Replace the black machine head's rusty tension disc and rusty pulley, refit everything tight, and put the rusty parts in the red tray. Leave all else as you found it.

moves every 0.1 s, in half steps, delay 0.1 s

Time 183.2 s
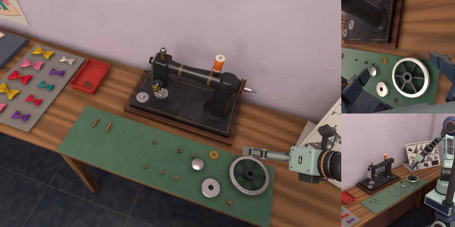C557 R579664321456577547588546507138e563552243

R516472521492518531500
R514472522492518531500
R514470522491518529500
R513472524491518529500
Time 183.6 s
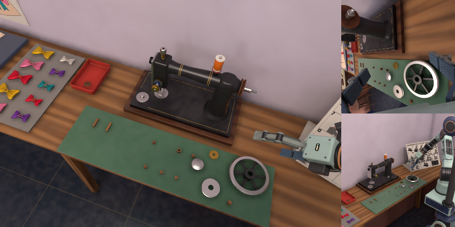C557 R582657326446568549575566491138e567558246

R510476526492518531491
R508480530492518531500
R506482534494518529482
R503484537494518529500
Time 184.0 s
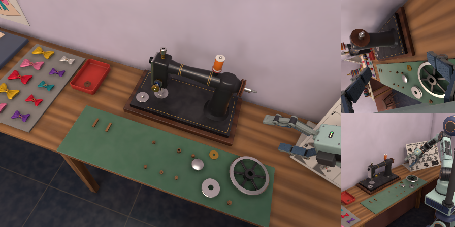C557 R585652332438558552556580477128e570565249

R503486540492518531481
R501488541491518529500
R501488541491518529481
R501486541492520531500
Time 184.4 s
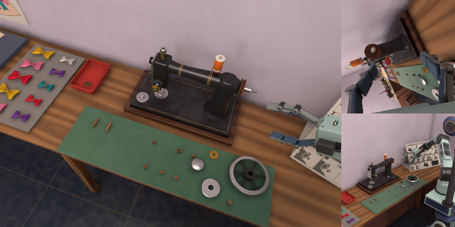C557 R585649341434547558532588465103e573572252

R501488541492520531481
R500488540492518531500
R500488540491518529483
R497488540492518528500
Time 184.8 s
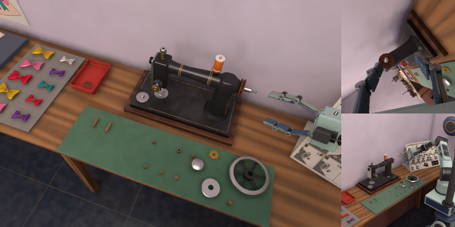C557 R585646350432536564505590456078e574578255

R486490539494514524490
R474492534495512518500
R464496529496508511500
R460496521500504506500
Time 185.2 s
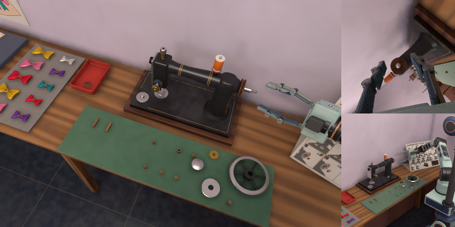C557 R581644358434528570486587452065e573578257

R463500516500502503500
R473500508
R484500503500500500503
R496500501
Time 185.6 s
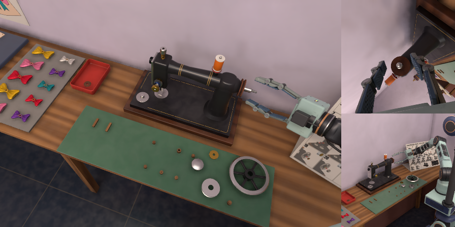C557 R574644361435527571484587453065e572575257

hold
R500500500500500500496
hold
hold
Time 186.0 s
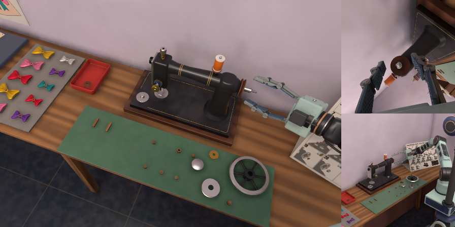C557 R574644361435527571484586453066e572575257

hold
hold
R496500501
R491500502
R486500505
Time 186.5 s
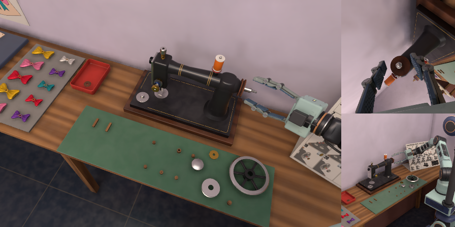C557 R573644361435527571484586453064e572575257

R482500507
R481500509
R481500506
R486498505
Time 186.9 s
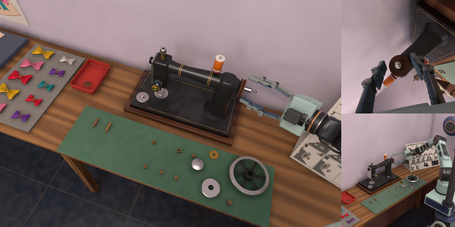C557 R570644363435527571484586452064e571573258

R490500504
R494502502
hold
hold
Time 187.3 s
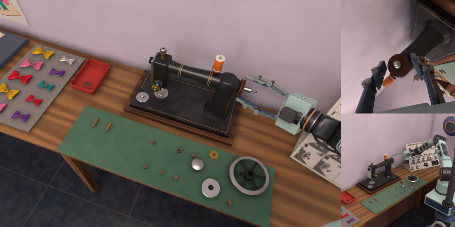C557 R568644363435526571484587453064e570573258

R500500500500498500460
R500500500500498500460
R500500500500500500460
R502500499500500500460
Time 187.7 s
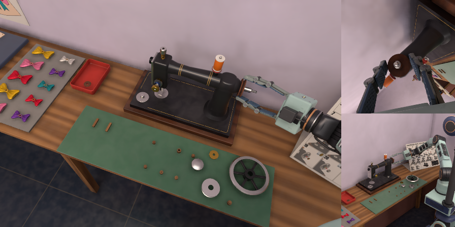C557 R568644363434527570484587452054e570573258

R500500500500500500490
R500500500500500500490
R500500500500500500490
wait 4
R506500498
R516500494
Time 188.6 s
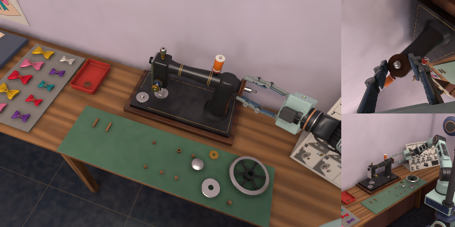C557 R568644363434527570484587452053e571573258

R529500491
R539500487
R549500484
R551500479502500499500
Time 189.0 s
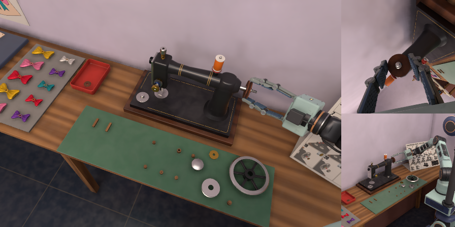C557 R575644361434527570484586452053e573577257

R542500472503496495500
R525500465504492489500
R503500458508488482500
R481500450512484477500
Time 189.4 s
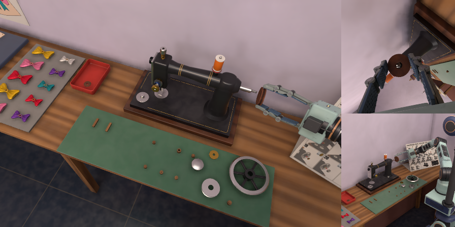C557 R582644354433529568492588454053e574577254

R468504445512482474500
R463504442510480472500
R462502441510478472500
R459504443512478471500
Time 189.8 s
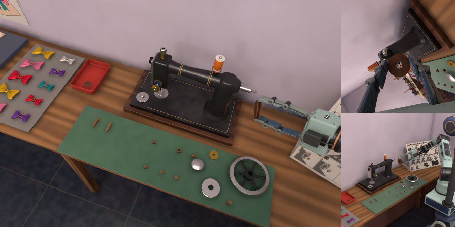C557 R575645342431537562516591462053e571566249

R449506454512478471500
R440506468510478472500
R426506488509480474500
R413510504509480474500
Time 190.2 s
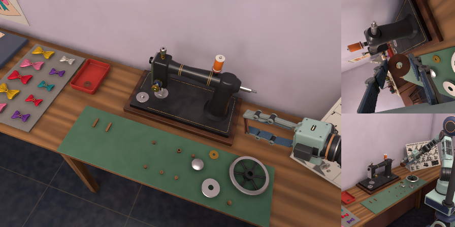C557 R563647333431548555541588475053e565555246

R403510516510480475500
R398512523510482475500
R393512527510482475500
R395510525509482476500
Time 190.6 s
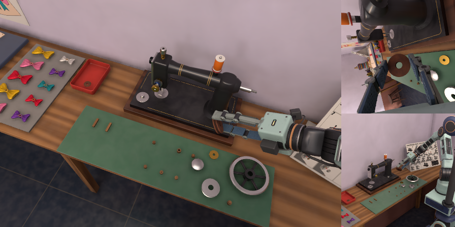C557 R541649337434557549560579489053e555547249

R398510526509482476500
R395510525510482475500
R395510525510484475500
R396510527510484475500
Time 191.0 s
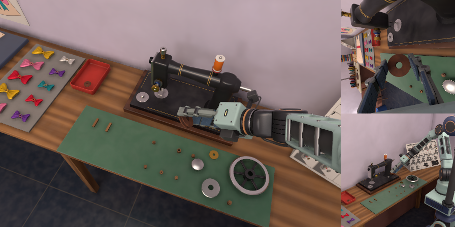C557 R518652344439566545575567504053e546542254

R396512527512482477500
R398512526512482477500
R395510525510482475500
R395510525510484475500
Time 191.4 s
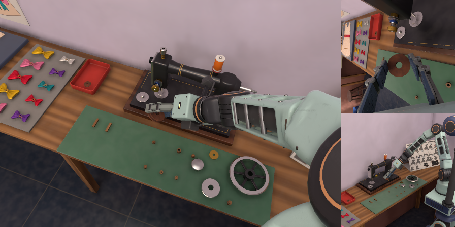C557 R495655350446573543584551519053e536540261

R396510527510484475500
R400510529510482478500
R405510537510484478500
R414514548509486479500
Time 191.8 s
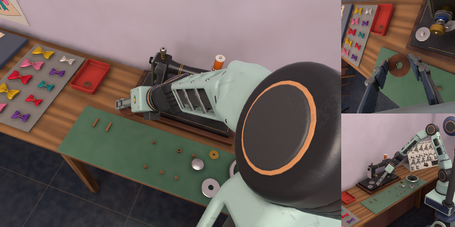C557 R472657357455579541588533534053e521539271

R425514563508488482500
R434516576508490485500
R443516587507492486500
R448516593506492489500
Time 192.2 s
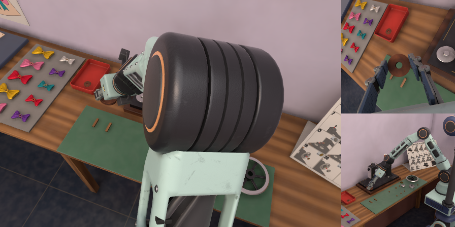C557 R456661372462582542588519544053e501545282

R450518594506492489500
R451520596506494489500
R452520595506494489500e423572543
R454518593506494489500
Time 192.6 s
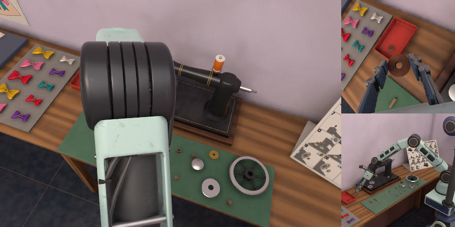C557 R445665393466584542586510550053e484560294

R457516585508494491500
R465514573506494492500
R477510552506496495500
R488506532
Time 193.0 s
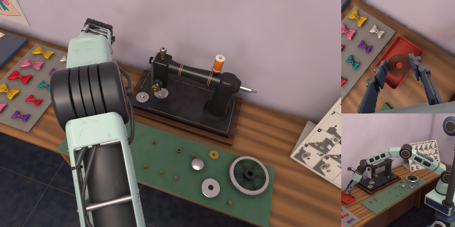C557 R436669410470585543584501555053e474578301

R498502515502500499500
R502500506
hold
hold
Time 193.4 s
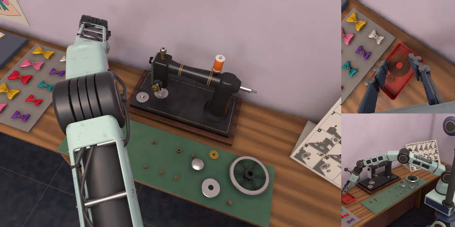C557 R434669413471585544584500555053e473581302

hold
hold
R500508500
R499518498501500502500
R497528500
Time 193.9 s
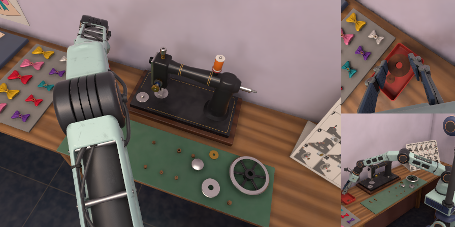C557 R435671413471585544584500555053e474581302

R497534500
R498540501
R500544500
R499536498
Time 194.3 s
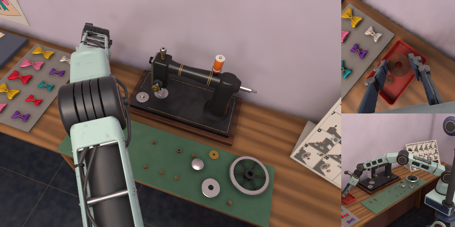C557 R434679413471585544584500555053e474587304

R499526498
R499514498500498500500
R500506500
R502504499
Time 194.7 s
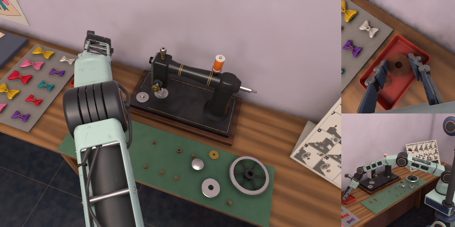C557 R434684413470585544583500556053e474589304

hold
hold
R502504499500500500514
R502504499500500500507
hold
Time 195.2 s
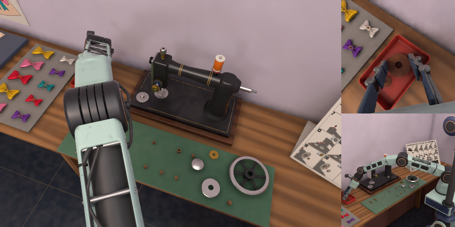C557 R434684413470584545583500556060e474589304

R501502502
R500498500
R500490500
R500474500
